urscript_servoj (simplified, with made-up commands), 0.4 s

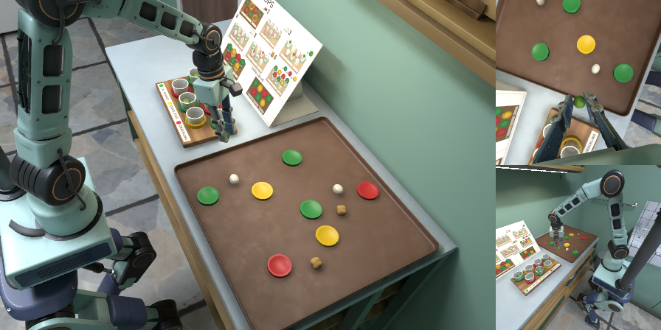R joints -33 16 -18 114 -9 47 77, 468 79 115, 13 -17 -98, -82 -57 -1, 26. Torso joints 289. Base. Camera 135 -652 918, 31 57 -76, 89 -45 4
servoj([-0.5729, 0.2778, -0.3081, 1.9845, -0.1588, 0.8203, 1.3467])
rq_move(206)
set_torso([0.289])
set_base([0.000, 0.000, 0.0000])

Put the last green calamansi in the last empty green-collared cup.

servoj([-0.6201, 0.3540, -0.2122, 1.8137, -0.1508, 0.8861, 1.2178])
rq_move(210)
